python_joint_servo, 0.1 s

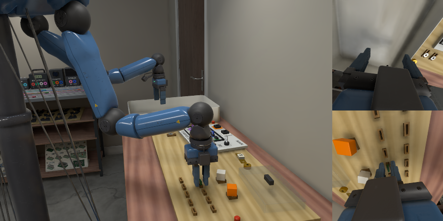R joints 64 12 94 0 -106 58, 272 -601 35, 0 0 -100, -85 52 0, 19. L joints -20 39 69 0 -108 0, 616 20 134, 0 0 -100, -34 -94 0, 94. Torso joints 738. Base. Camera -293 -1116 497, 62 74 -28, 76 -65 -4
right.servo_j([1.108, 0.218, 1.634, -0.002, -1.852, 1.013])
right.gripper.move(0.019)
left.servo_j([-0.351, 0.680, 1.208, -0.004, -1.889, 0.005])
left.gripper.move(0.094)
torso.move(0.738)
base.move(0.000, 0.000, 0.000)

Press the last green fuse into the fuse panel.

right.gripper.move(0.000)
